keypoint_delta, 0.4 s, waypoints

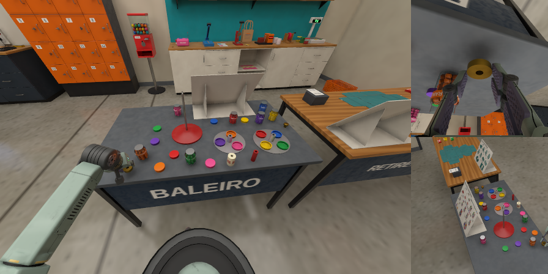R -376 541 386, -21 86 47, -91 0 -41, 41. Base. Camera 1353, 0 68 74, 100 0 0

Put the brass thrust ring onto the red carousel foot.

R574380581492500496509500504
